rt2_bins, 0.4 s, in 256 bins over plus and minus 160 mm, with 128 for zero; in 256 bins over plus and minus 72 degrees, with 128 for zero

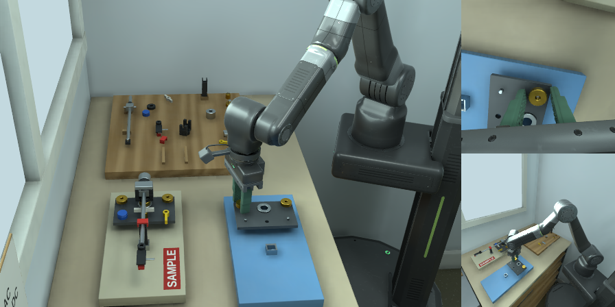R 357 492 69, 0 0 -100, 58 -81 1, 34. Base. Camera 162 1512 888, 18 -81 -55, -97 -24 4

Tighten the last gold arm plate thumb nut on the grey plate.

0 128 128 128 128 128 131 254 128 128 128
